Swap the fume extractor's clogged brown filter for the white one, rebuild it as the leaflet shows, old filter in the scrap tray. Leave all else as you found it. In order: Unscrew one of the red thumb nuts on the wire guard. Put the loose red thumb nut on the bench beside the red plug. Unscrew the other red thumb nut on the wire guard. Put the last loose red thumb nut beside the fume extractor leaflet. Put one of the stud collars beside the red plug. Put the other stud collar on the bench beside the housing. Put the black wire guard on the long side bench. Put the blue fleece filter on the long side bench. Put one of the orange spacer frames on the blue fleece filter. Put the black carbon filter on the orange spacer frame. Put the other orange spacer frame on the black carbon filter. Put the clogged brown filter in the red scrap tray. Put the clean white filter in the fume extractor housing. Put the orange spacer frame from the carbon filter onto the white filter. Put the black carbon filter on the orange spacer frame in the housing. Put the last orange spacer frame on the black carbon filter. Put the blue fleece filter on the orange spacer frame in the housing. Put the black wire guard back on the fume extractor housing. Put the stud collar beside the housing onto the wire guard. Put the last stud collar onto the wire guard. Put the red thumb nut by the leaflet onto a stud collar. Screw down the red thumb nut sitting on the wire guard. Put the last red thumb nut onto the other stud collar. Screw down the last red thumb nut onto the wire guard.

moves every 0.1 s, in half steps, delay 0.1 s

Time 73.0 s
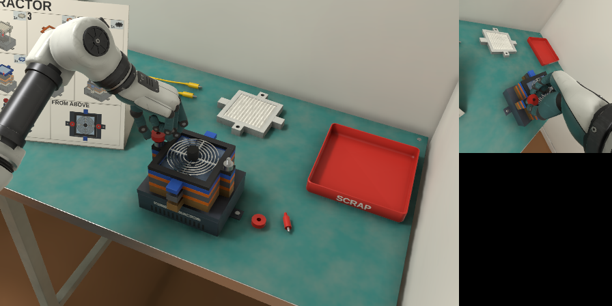C543 R479641418500600500596500528021t516528625i524564625m506564625r490540566l478539559e417620346

R497496500500382500500i498489497r500500497
R497496500500386500500t500520494r500500497l501500498
R499496502502390501500t499519494l500500498
R499496502502392501500m500493497r500500497l500500498
R499496502502396501500
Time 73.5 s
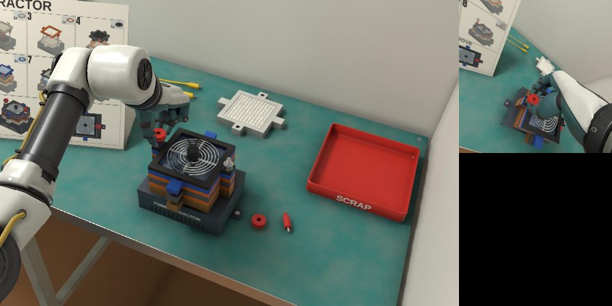C543 R479641418501600499531500595019t516530624i524564625m506564625r490540561l479540555e439608324

R499496502500400503500r500501497l500501498
R499496502500400503500
R499496502500394500500
R499496502500390500500r500501498l500501498
R498496503500398500500
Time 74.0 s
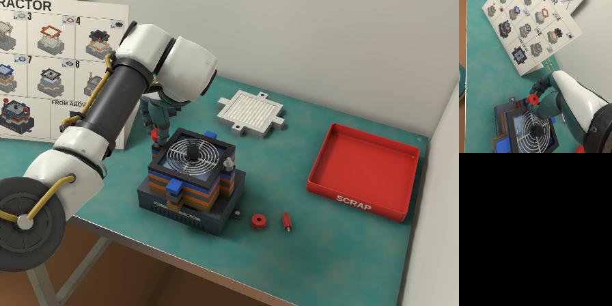C543 R479641418501600500446500584018t515530624i524564626m506564625r490541558l478541553e450599334

R496494502499436502500
R496494502499476502500r500502499
hold
R496496502500500500500
R496496502
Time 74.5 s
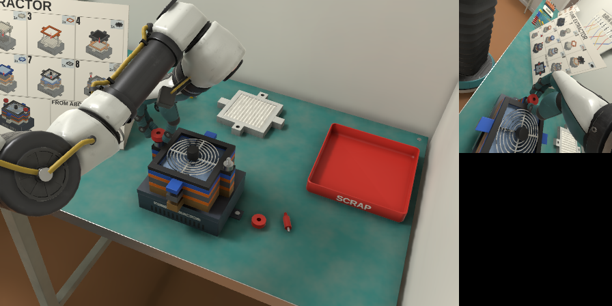C543 R479641418500600500414500550019t516530624i524564626m506564625r490543556l478542551e450598350

Rt499517494i498491497m500494497
R496494502500508500500t499508498i499496499m500497499
R496496502500520500500t500499500i500501500m500501500
R497496500500550500500t500498500i500503500m500503500
R497496500498584499500t500497500i500505500m500505500
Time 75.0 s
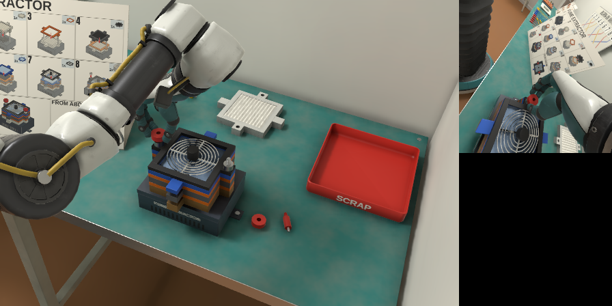C543 R479641418500600500416500555021t515528624i524564626m506564625r490543556l478542551e450598348

R497496498500602500500t500495500i500508500m500506501r500499502l500499501
R495496497503604500500t500494500i500506500r500498506l500500503
R497496498503600500500t500496500i500503500r500499505l500499504
R497498500500600500500t500499500m500501500r500499503l501498506
R498498503500600500500r500500502
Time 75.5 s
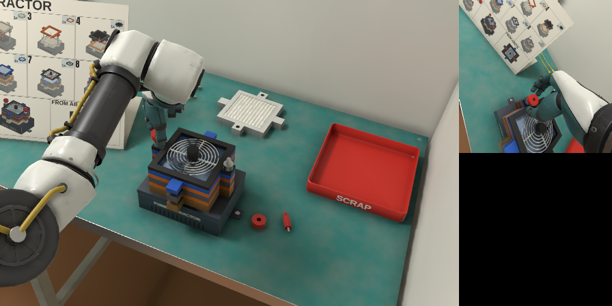C543 R479641418500600500480500598035t515521624i524572626m506570625r490541560l478541554e449600325

R498498503501604498500r500500502
R496498502501608498500r500500502l500500502
R497498500498612499500r500500502
R497498500498618499500m501501500r500500502
R499498502498622499500t500506500i500494500m501495500r500499503l501500501
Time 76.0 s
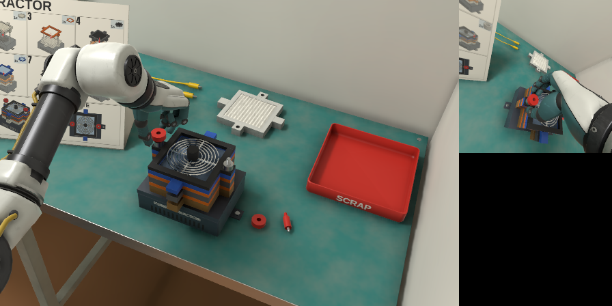C543 R479641418499600501564500577034t515522625i524572626m506571625r490541563l478539559e431614329

R497498500498624499500
R497496500498610499500i500494500m500495500
R497496500497578498500t500505500i500494500m500495500
R498498499497536498500t500505500i500494500m500495500
R498498499498484499500t500500499i500494500m500499500
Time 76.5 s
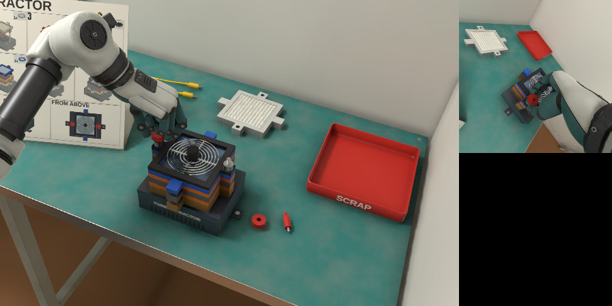C543 R479641418500600501600500496023t515527625i524565626m507566625r490540566l479539560e413620354

R498498499500438500500t501507498i499497499m499497499r500500499l500500499
R497498498499404502500t502515495i498494497m499494497r500500497l500500497
R497498498498388499500t502523493i498491496m499491496
R498496499500382500500t502521494r500500497
R497496500500382500500t501520494i499489497r500500497l501500498
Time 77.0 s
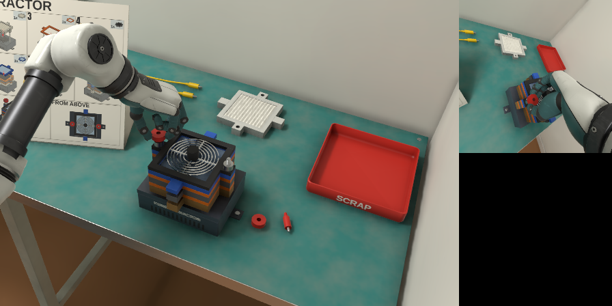C543 R479641418500600500589500545020t516529624i524564625m506563625r490540564l479539557e420619341

R497496500502386501500l501501498
R497496500502388501500t500519494r500500497l501501498
R497496500502394501500r500500497l500500498
R497496500502396501500
R499496502502398501500r500501497l500500498
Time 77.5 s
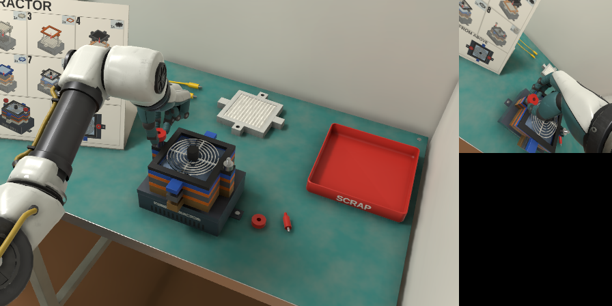C543 R479641418500600499513500599019t515530624i525564626m505563625r491540560l479540554e444604323

R499496502500398500500
R499496502500396500500
R499496502500390500500r499501499l500501499
R497496500499402502500t500512497i498493498m500495499
R496496502499450502500t500503500i500498500m500499500r500500501l500500501
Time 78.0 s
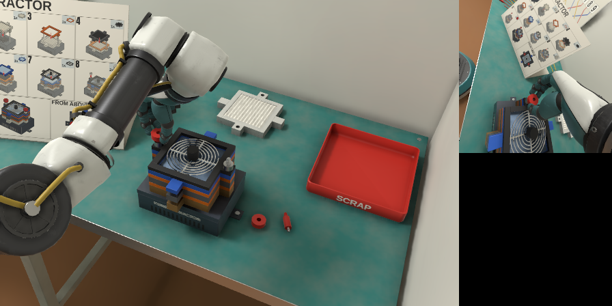C543 R479641418501600500431500573019t515530624i525564626m506563625r491541557l479540552e450599339

R496496502499508502500t500498500i500501500m500502500r501499501l500499501
R498496499498562499500t499497500i500504500m500504500
R497498498498594499500t499495500i500509500m500508500
R495498497500604500500t500495499r499500503l501499503
R496496499503600500500t500497500i500504500r499499504l500499504
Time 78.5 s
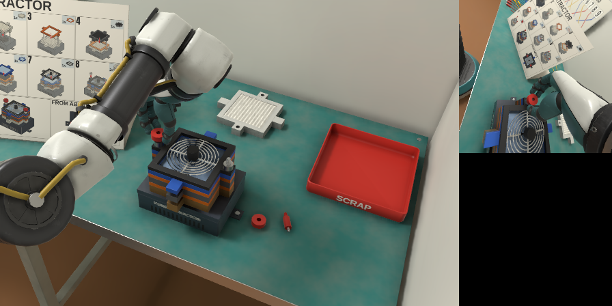C543 R479641418500600499441501580027t515525625i524568626m506567625r491540558l478540553e450599336

R497496500501600498500l500500503
R496496502501600498500m501501500l500500502
R496498502501604498500r500500502l500500502
R499498502501606498500i499500500r500500502
R499498502500610500500r500500502l500500502
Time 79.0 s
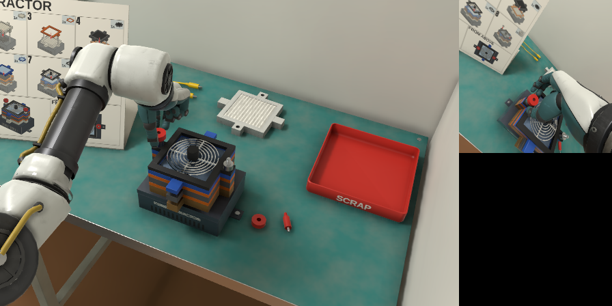C543 R479641418500600500522500598035t515522625i525572626m506572625r490539562l478539557e442605323

R499498502500616500500r500500502
R499498502498620499500t500505500i500494500m500496500r500501502l501500501
R497498500497624498500t500506500m500495500
R497496500497620498500i500493500
R496496502498596499500t500505500i500493500m500495500
